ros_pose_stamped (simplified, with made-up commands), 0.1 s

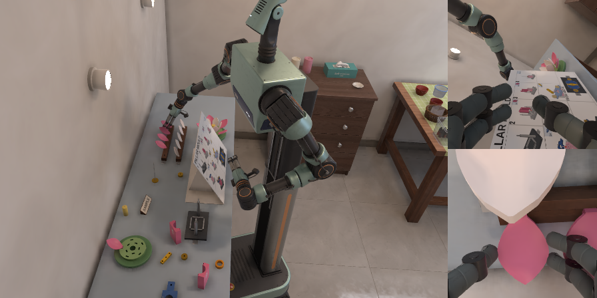R 319 -686 852, 46 -17 -87, 34 94 0, 47, tips 0 -33 146, 12 31 146, -12 31 146. L 139 13 1097, -15 -99 -8, -45 14 -88, 20, tips 0 19 145, 12 -18 147, -12 -18 146. Base. Camera 615 1157 2192, -26 -72 -64, -95 30 5
right_pose: {position: {x: 0.3192, y: -0.6858, z: 0.8524}, orientation: {x: 0.169, y: 0.953, z: -0.043, w: 0.249}}
right_gripper: {position: 0.0471}
right_thumb: {thumb_x: 0.0000, thumb_y: -0.0328, thumb_z: 0.1456}
right_index: {index_x: 0.0115, index_y: 0.0314, index_z: 0.1463}
right_middle: {middle_x: -0.0115, middle_y: 0.0313, middle_z: 0.1463}
left_pose: {position: {x: 0.1390, y: 0.0128, z: 1.0973}, orientation: {x: 0.125, y: -0.724, z: 0.644, w: 0.213}}
left_gripper: {position: 0.0200}
left_thumb: {thumb_x: 0.0000, thumb_y: 0.0188, thumb_z: 0.1452}
left_index: {index_x: 0.0115, index_y: -0.0185, index_z: 0.1467}
left_middle: {middle_x: -0.0115, middle_y: -0.0181, middle_z: 0.1462}
base: {forward: 0.0000, left: 0.0000, turn_left: 0.000}

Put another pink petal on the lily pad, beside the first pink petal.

right_pose: {position: {x: 0.3193, y: -0.6859, z: 0.8527}, orientation: {x: 0.170, y: 0.953, z: -0.044, w: 0.249}}
right_gripper: {position: 0.0314}
right_thumb: {thumb_x: 0.0000, thumb_y: -0.0289, thumb_z: 0.1445}
right_index: {index_x: 0.0115, index_y: 0.0289, index_z: 0.1463}
right_middle: {middle_x: -0.0115, middle_y: 0.0278, middle_z: 0.1463}
left_pose: {position: {x: 0.1391, y: 0.0128, z: 1.0974}, orientation: {x: 0.125, y: -0.724, z: 0.644, w: 0.213}}
left_thumb: {thumb_x: 0.0000, thumb_y: 0.0182, thumb_z: 0.1451}
left_index: {index_x: 0.0115, index_y: -0.0184, index_z: 0.1467}
left_middle: {middle_x: -0.0115, middle_y: -0.0180, middle_z: 0.1463}
base: {forward: 0.0000, left: -0.0001, turn_left: 0.000}
